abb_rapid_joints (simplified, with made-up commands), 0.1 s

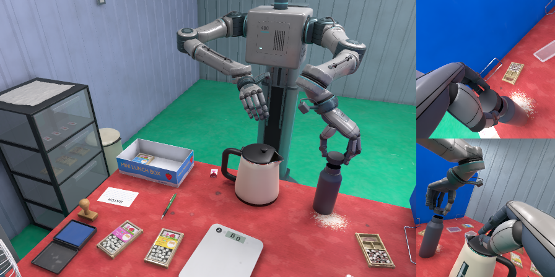R joints 85 27 80 100 -12 40 -78, 605 140 232, 39 58 -72, 76 24 60, 0, tips 15 47 120, 22 57 122, 4 51 122, -12 51 119, -28 53 107. L joints 85 31 99 46 7 116 -123, 698 384 202, 4 -1 -100, -10 -99 0, 41, tips 15 -17 122, 21 -75 123, 4 -72 124, -12 -67 120, -28 -68 108. Torso joints 740. Camera 1453 394 677, -75 -41 -52, -48 88 -2
T_ROB_R: MoveAbsJ [84.5,27.5,80.4,100.1,-11.9,40.5,-77.9], v10, fine, tool0;
T_ROB_R: g_MoveTo 0.0;
T_ROB_R: Set_thumb [15.0,47.2,120.4];
T_ROB_R: Set_index [21.6,57.1,121.7];
T_ROB_R: Set_middle [3.7,51.1,122.4];
T_ROB_R: Set_ring [-12.3,51.1,119.2];
T_ROB_R: Set_little [-27.6,53.3,106.9];
T_ROB_L: MoveAbsJ [85.4,31.5,99.5,45.7,6.5,116.4,-122.6], v10, fine, tool0;
T_ROB_L: g_MoveTo 41.5;
T_ROB_L: Set_thumb [15.0,-16.7,122.2];
T_ROB_L: Set_index [21.2,-74.7,123.0];
T_ROB_L: Set_middle [3.6,-71.6,123.7];
T_ROB_L: Set_ring [-12.4,-67.0,119.8];
T_ROB_L: Set_little [-27.6,-68.2,108.0];
Set_torso [740.1];

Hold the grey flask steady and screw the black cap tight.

T_ROB_R: Set_thumb [14.9,47.7,120.2];
T_ROB_R: Set_index [21.4,55.1,121.2];
T_ROB_R: Set_middle [4.0,49.9,122.0];
T_ROB_R: Set_ring [-12.4,50.3,119.5];
T_ROB_R: Set_little [-27.6,53.5,106.9];
T_ROB_L: MoveAbsJ [82.1,35.2,103.2,52.9,3.7,115.8,-118.4], v300, fine, tool0;
T_ROB_L: g_MoveTo 37.1;
T_ROB_L: Set_thumb [14.9,-19.5,121.8];
T_ROB_L: Set_middle [3.7,-68.9,123.1];
T_ROB_L: Set_ring [-12.4,-66.9,119.8];
T_ROB_L: Set_little [-27.6,-68.1,108.0];
